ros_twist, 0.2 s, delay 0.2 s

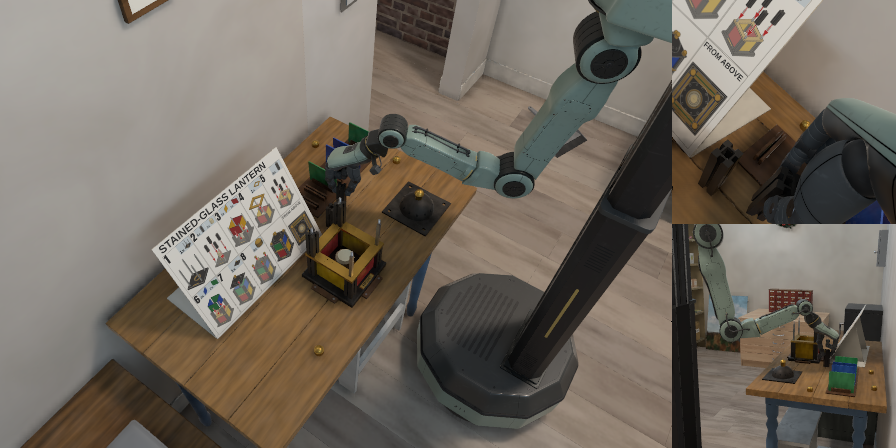R 564 235 91, -3 10 -100, 97 25 0, 8, tips 19 37 149, 21 74 151, 8 53 76, -14 51 68. Base. Camera -16 1113 1285, 34 -51 -79, -82 -57 1

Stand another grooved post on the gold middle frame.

twist: {linear: {x: -0.001, y: 0.000, z: 0.090}, angular: {x: 0.00, y: 0.00, z: 0.00}}
gripper: {position: 0.000}
thumb: {thumb_x: 0.000, thumb_y: 0.000, thumb_z: 0.000}
index: {index_x: 0.000, index_y: 0.000, index_z: 0.000}
middle: {middle_x: 0.000, middle_y: 0.000, middle_z: 0.000}
ring: {ring_x: 0.000, ring_y: 0.000, ring_z: 0.000}
cmd_vel: {linear: {x: 0.000, y: 0.000}, angular: {z: 0.00}}
